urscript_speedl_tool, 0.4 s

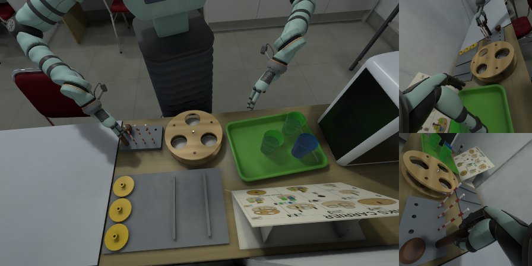R -348 625 404, 0 100 0, 72 0 -69, 18, tips 13 24 105, 20 54 105, 5 55 105. L 193 553 490, 0 100 0, 65 0 76, 81, tips 13 10 103, 18 -89 104, 3 -89 105. Base. Camera 756, -4 85 53, 100 4 0

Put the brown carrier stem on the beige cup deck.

speedl(in_tool([0.000, 0.000, 0.000, 0.00, 0.00, 0.00]), a=5) # right
rq_move(250) # right
set_thumb([0.001, 0.013, -0.004]) # right
set_index([-0.002, -0.005, 0.000]) # right
set_middle([0.000, -0.004, 0.000]) # right
speedl(in_tool([0.000, 0.000, 0.000, 0.00, 0.00, 0.00]), a=5) # left
rq_move(0) # left
set_thumb([0.000, 0.000, 0.000]) # left
set_index([0.000, 0.000, 0.000]) # left
set_middle([0.000, 0.000, 0.000]) # left
set_base([0.000, 0.000, 0.000])
